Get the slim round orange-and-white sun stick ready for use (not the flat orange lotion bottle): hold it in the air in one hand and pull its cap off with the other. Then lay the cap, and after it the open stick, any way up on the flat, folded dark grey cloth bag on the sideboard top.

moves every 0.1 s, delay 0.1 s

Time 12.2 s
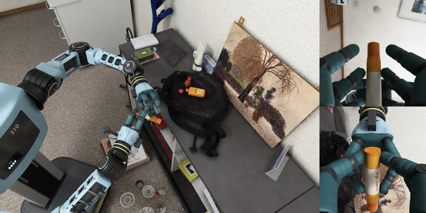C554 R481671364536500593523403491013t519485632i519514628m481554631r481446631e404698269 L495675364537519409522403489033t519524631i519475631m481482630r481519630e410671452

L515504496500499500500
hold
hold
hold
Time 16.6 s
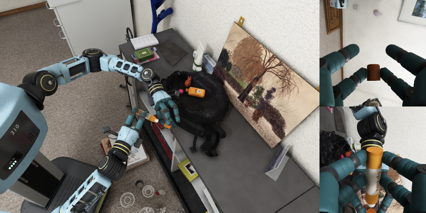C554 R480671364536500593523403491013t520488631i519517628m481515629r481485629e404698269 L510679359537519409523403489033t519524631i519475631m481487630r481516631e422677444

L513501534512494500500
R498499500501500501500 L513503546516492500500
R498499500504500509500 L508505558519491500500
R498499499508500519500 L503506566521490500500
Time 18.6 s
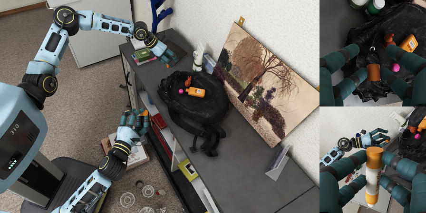C554 R480671364536500593542590484013t520488631i519517628m481515629r481485629e404697268 L514693459563577495549454426033t519524631i519475631m481487630r481516631e405631450

R499499499518500546500 L498518570522489500500
R499500499515500538500 L498519570522489500500
R503503496509500527500 L498520568522489500500
R508507491503501517500 L498520565521490500500
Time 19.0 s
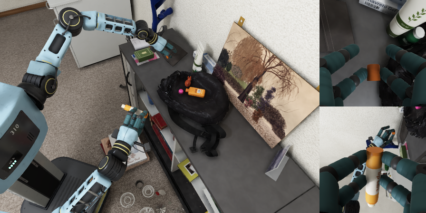C554 R480671364536500593489599504013t520488631i519517628m481515629r481485629e404697268 L513698482562576520558473423033t519524631i519475631m481487630r481516631e410631448

R514511485498501511500 L498520560520491500500
R519515481495502509500e507488493 L497520556518491500500
R524518477493502509500 L497522549516492500500
R528521474492502510500 L497524542513493500500
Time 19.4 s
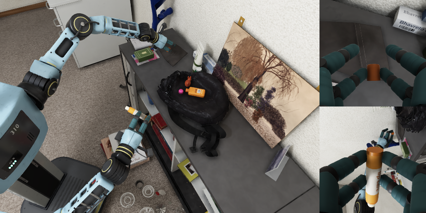C554 R484674361536505593473596506013t520488631i519517628m481515629r481485629e405696267 L513704502558570541566489425033t519524631i519475631m481487630r481516631e418636447

R529522472492503511500 L497528532510495500500
R528523473492503511500 L497530524508496500500
R525520475492503510500 L496530516
R522517478493502508500 L495527509
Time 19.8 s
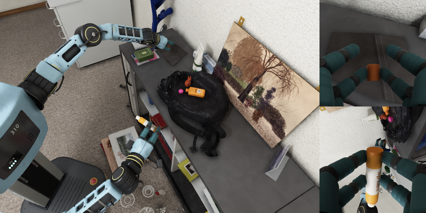C554 R495682352538518591461592498013t520488631i519517629m481515629r481485629e409690266 L513713514555564554570499429033t519524631i519475631m481487630r481516631e426648444

R518514482494502507500 L496522504501499499500
R514511486495502505500 L496517501
R508506490497501504500 L497510499
R504503495
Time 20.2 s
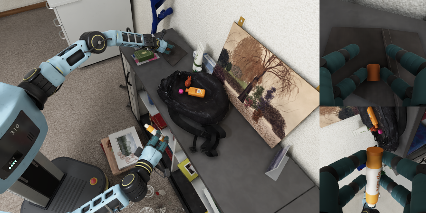C554 R501687346538527589454588493013t520488631i519517629m481515629r481485629e411686267 L513721516555563555571500430033t519524631i519475631m481487630r481516631e428653443

hold
hold
hold
hold
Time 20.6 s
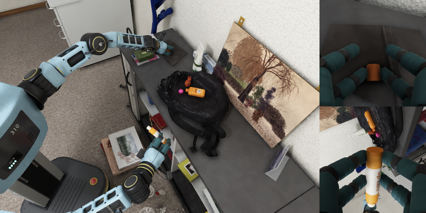C554 R502688346537528588453588492013t520488631i519517629m481515629r481485629e411685267 L513722516555563555571500430033t519524631i519475631m481487630r481516631e428653443

R498499499
hold
L497498498
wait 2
L498498498
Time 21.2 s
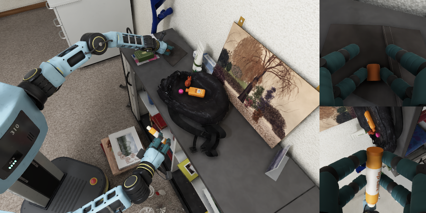C554 R502688345537528588453588492013t520488631i519517629m481515629r481485629e411685267 L513722516555563555571500430033t519524631i519475631m481487630r481516631e428653443

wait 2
Lm500511495r500489496
Lm500499500r500499500
Lt500502500i500498500m500498500r500502500
Lt500505500i500495500m500496500r500504500
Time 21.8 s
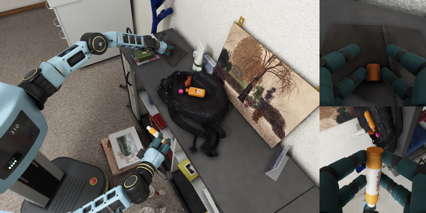C554 R502688345537528588453588492013t520488631i519517629m481515629r481485629e411685267 L513722516555563555571500430033t519524631i519475631m481485630r481517631e428653443

Lt500502500i500498500
hold
Lm500492501r500507500
Lm500492501
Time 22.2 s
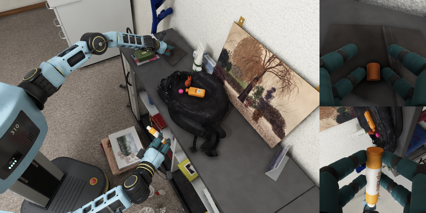C554 R502688345537528588453588492013t520488631i519517629m481515629r481485629e411685267 L513722516555563555571500430038t519527631i519472631m481481630r481521631e428653443

L498493498m500493501
L498483499498501500500m500496500
L497471496496502500500
L496461490493503501500m500498500r500501500
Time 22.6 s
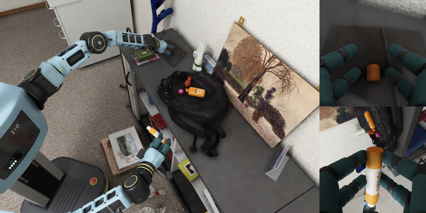C554 R502688345537528588453588492013t520488631i519517629m481515629r481485629e411685267 L513719516555563555571499429038t519527631i519472631m481474631r481526631e427652444

L496459477490505501500
L496463461487506502500e472471511
L495469447484508502500e474466507
L492473438483508502500e475462503
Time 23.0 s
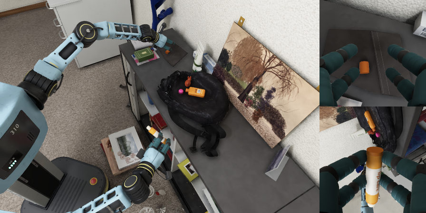C554 R501688345537528588453588492013t520488631i519517629m481515629r481485629e411685267 L513708509557569545567492426038t519527631i519472631m481473631r481527631e419645448

L490475434481508502500
L490477431480508502500
L491478430480509503500
L492480429480509503500
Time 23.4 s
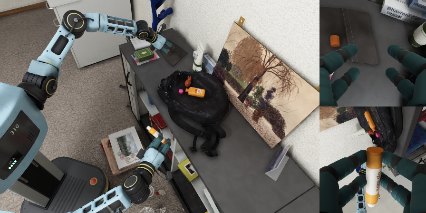C554 R502688345537528588453588492013t520488631i519517629m481515629r481485629e411685267 L511701488559577525561479424038t519527631i519472631m481473631r481527631e411634449

L493481428480509503500
L493483428480509502500
L493484427480510502500
L493485427480510502500
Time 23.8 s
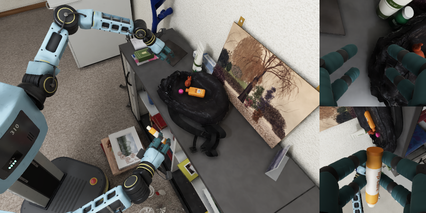C554 R502688345537528588453588492013t520488631i519517629m481515629r481485629e411685267 L509695463558581501554463424038t519527631i519472631m481473631r481527631e404628449

L493486427479510503500
L494487427479509503500
L494488427479509503500
L494489426479509502500
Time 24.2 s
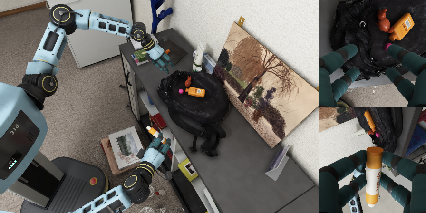C554 R502688345537528588453588492013t520488631i519517629m481515629r481485629e411685267 L508691440555581478547448429038t519527631i519472631m481473631r481527631e402629450

L493489426479509502500
L493490426479510502500
L493490426480510502500
L494491426480510503500
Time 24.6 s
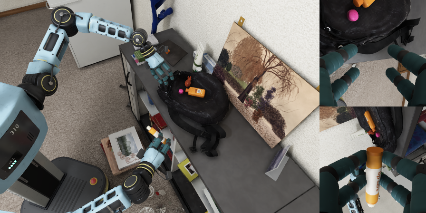C554 R502688345537528588453588492013t520488631i519517629m481515629r481485629e411685267 L506688417550574456542435437038t519527631i519472631m481473631r481527631e403634452

L494492427480509503500
L494492427479509503500
L494492427479509502500
L493492427479509502500
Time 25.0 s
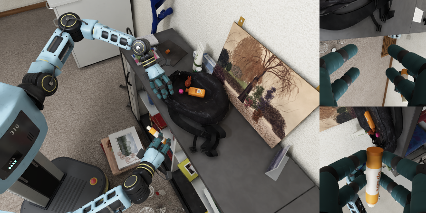C554 R502688345537528588453588492013t520488631i519517629m481515629r481485629e411685267 L505685394543565437538424448038t519527631i519472631m481473631r481527631e408642452

L493493430480508502500
L492494436482507502500e523574491
L491495442484506502500
L487497449486505502500
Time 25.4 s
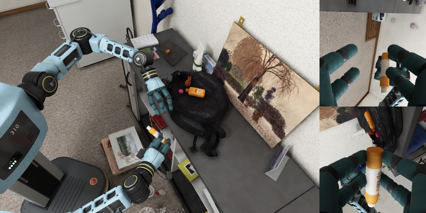C554 R502688345537528588453588492013t520488631i519517629m481515629r481485629e411685267 L503683373535552422535415460038t519527631i519472631m481473631r481527631e415662451

L485498456489505501500
L483500463491504501500
L483501470493503500500
L485501476495502500500
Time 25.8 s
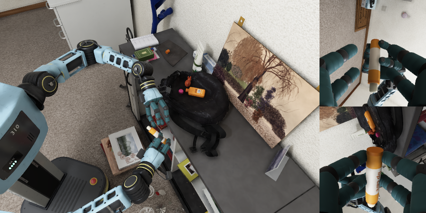C554 R502688345537528588453588492013t520488631i519517629m481515629r481485629e411685267 L498683360531543415535412468038t519527631i519472631m481473631r481527631e418670448

L488501483496502500500
L492500490
hold
hold
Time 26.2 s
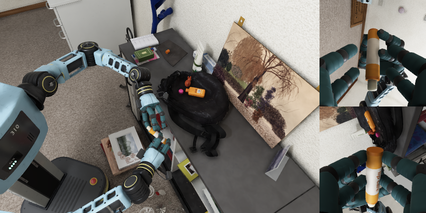C554 R502688345537528588453588492013t520488631i519517629m481515629r481485629e411685267 L496683356530540414534411470038t519527631i519472631m481473631r481527631e418671448

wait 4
L499500500
hold
L499500500
L499500500
hold
hold
Lm500513500r500487500
Lm500521494r500478494
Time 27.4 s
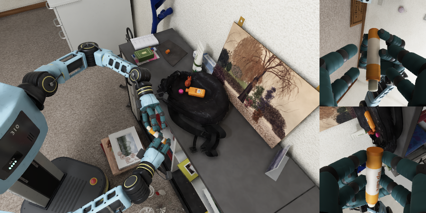C554 R502688345537528588453588492013t520488631i519517629m481515629r481485629e411685267 L496684356529540413535411470038t519527631i519472631m481473631r481527631e418672448

Lm500522492r500478492
Lm500522491r500478491
Lm500521490r500479490
Lm500521490
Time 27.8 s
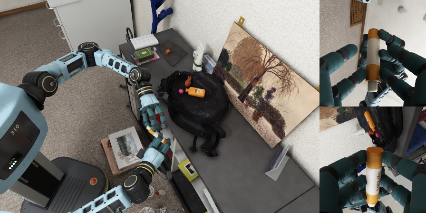C554 R501688346537528588453588492013t520488631i519517629m481515629r481486629e411685267 L496684356530540413535411470038t519527631i519472631m481486629r481516630e418672448

Lr500479490
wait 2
Rt499499500i500487495m500488495r500510496
Rt500499500i500499500m500499500r500499500
Rt500498500i500502500m500502500r500498500
Rt500498499i500505500m500504500r500497500
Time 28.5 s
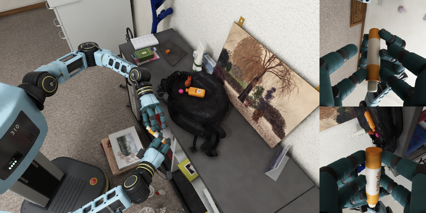C554 R502688345537528588453588492016t519485632i519517629m481516630r481484629e411685267 L496684356530540413534411470038t519527631i519472631m481486629r481516630e418672448

Rt500489499i500511501m500510500r500491500
Rt500488499i500513501m500512501r500489501
Rt500492500i500508502m500507501r500494501
Ri500501501m500501501r500498501
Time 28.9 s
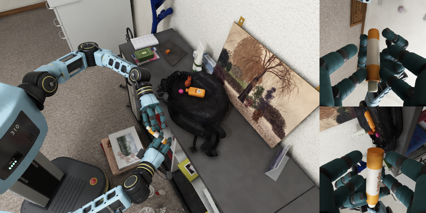C554 R502688345537528588453588492033t519477631i519526629m481524630r481477630e411685267 L496684356530540413535411470038t519527631i519472631m481486629r481516630e418672448

Ri500496501m500499501r500500501 Le501496500
Le500487503
Le502479503
Le502479503
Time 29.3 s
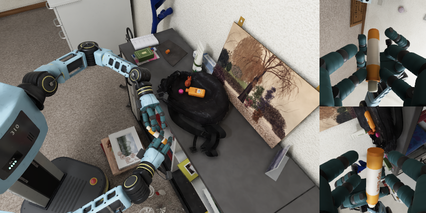C554 R502688345537528588453588492036t519474631i519526631m481526631r481475631e411685267 L496684356529540413534411470038t519527631i519472631m481486629r481516630e418668448

Le501480503
hold
R497498496t499500500 L500500505501499500500e500487502
R494496489 L504502513503498500500
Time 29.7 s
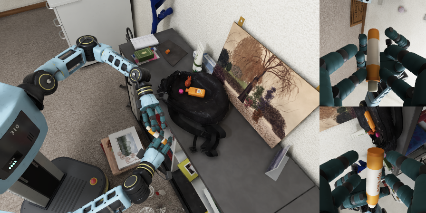C554 R502688345537528588453588492035t519474631i519525631m481526631r481475631e411685267 L496684356530540413534411470038t519527631i519472631m481486629r481516630e418663449

R490493479 L507503523506497499500
R486489469 L509503535509496499500
R483487463 L510501546513494498500
R482487461 L510498557517492498500
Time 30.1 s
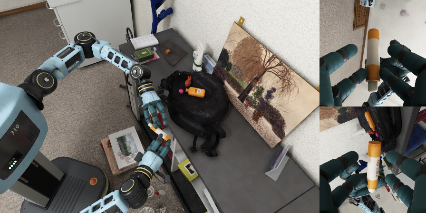C554 R499686339538528588453588492035t518474631i519525631m481526631r481475631e409687260 L498685363533545417535413466038t519527631i519472631m481486629r481516630e415658451

R482488463e487503470 L509496565520491497500
R485489468e488501474 L509494569522490497500
R488492476 L509493571522489497500
L509493571523489497500
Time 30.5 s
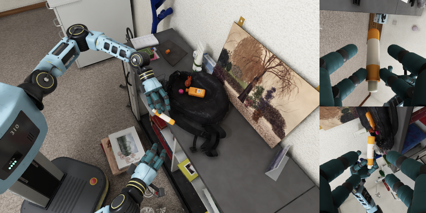C554 R494682328538528588453588492035t518474631i519525631m481526631r481475631e405688251 L502684384541560431536420452038t519527631i519472631m481486629r481516630e408650454

L510493572523489497500
L510494572523489497500
L510494572523489497500
L509495572523489497500
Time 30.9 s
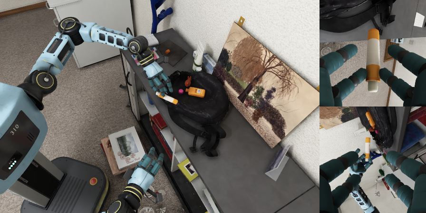C554 R493681326537528588453588492035t518474631i519525631m481526631r481475631e404688250 L505683404549571450540430440038t519527631i519472631m481486629r481516630e404645454

L509497572523489497500
L509499572523489497500
L510501571523489497500
L510503571523490497500
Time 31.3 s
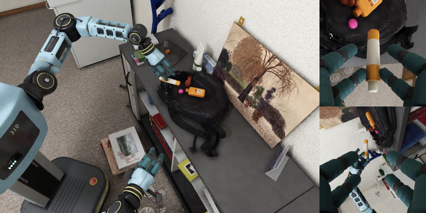C554 R493681326537528588453588492035t518474631i519525631m481526631r481475631e404688250 L509683430556579477546446429038t519527631i519472631m481486629r481516630e402640454

L510506570524490497500
L510509571524489496500
L509513570523489496500
L509517569523489496500e510509500
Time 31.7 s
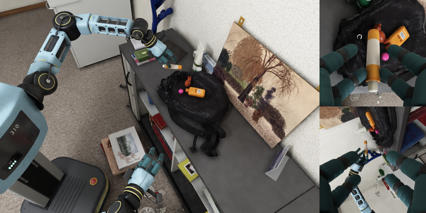C554 R493681326537528588453588492035t518474631i519525631m481526631r481475631e404688250 L512685452560580503553463424038t519527631i519472631m481486629r481516630e402638453

L509521568522490497500e512514500
L510526566522490497500e516517499
L509529563521490497500e517522499
L508531560520491497500e518528499
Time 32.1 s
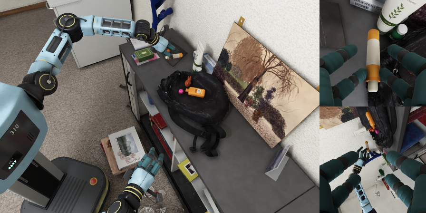C554 R493681326537528588453588492035t518474631i519525631m481526631r481475631e404688250 L515691474560575527560479423038t519527631i519472631m481486629r481516630e406643453

L508531556519491497500e518534498
L507531552518492497500
L506531546516493498500
L504532539513494498500
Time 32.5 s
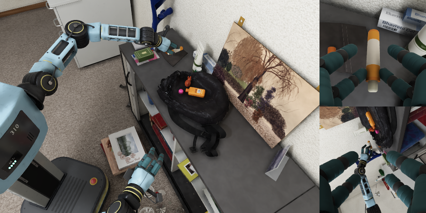C554 R493681326537528588453588492035t518474631i519525631m481526631r481475631e404688250 L518701493559566546567492426038t519527631i519472631m481486629r481516630e412653453

L503533530511495498500
L502534521508496499500
L501532513506497499500
L500529507
